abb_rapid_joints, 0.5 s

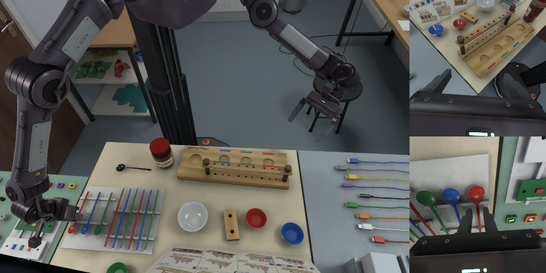R joints 1 72 -103 41 7 44 157, 9 -664 35, -13 23 -96, -87 -49 0, 22. L joints 41 -15 38 31 -47 -88 -78, 542 -8 158, -24 -66 -71, -94 34 0, 110. Torso joints 945. Base. Camera 623 -640 831, -41 49 -77, 82 57 -9
T_ROB_R: MoveAbsJ [1.2,71.8,-103.1,40.6,6.5,44.3,157.1], vmax, fine, tool0;
T_ROB_R: g_MoveTo 22.0;
T_ROB_L: MoveAbsJ [40.7,-15.1,38.1,31.1,-46.7,-87.7,-78.3], vmax, fine, tool0;
T_ROB_L: g_MoveTo 110.0;
Set_torso [944.7];
Set_base [0.0,0.0,0.0];

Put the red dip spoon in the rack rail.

T_ROB_R: MoveAbsJ [-0.5,68.8,-101.8,36.9,6.9,44.7,157.5], vmax, fine, tool0;
T_ROB_L: MoveAbsJ [40.7,-15.1,38.1,31.1,-46.7,-87.6,-78.4], vmax, fine, tool0;
